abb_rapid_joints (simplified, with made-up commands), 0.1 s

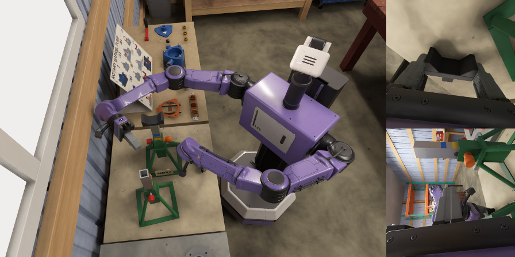R joints 98 54 82 53 140 112 -49, 596 -295 246, 0 99 -14, 24 -13 -96, 0. L joints 98 -10 79 68 -33 -100 -66, 401 -159 32, -24 -3 -97, 14 -99 0, 80. Torso joints 605. Base. Camera 743 238 1114, -35 -43 -83, -75 66 -3
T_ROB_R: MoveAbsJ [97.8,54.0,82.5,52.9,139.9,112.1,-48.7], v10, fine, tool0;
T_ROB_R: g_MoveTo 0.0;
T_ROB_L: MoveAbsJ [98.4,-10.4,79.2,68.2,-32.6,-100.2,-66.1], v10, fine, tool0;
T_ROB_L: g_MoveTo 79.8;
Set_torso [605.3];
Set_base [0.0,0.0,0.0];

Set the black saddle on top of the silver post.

T_ROB_R: MoveAbsJ [97.9,54.2,82.5,53.2,139.9,111.9,-48.6], v20, fine, tool0;
T_ROB_L: MoveAbsJ [101.6,-9.2,80.6,69.9,-31.2,-101.0,-65.0], v150, fine, tool0;
T_ROB_L: g_MoveTo 69.5;
Set_base [0.1,0.0,0.0];
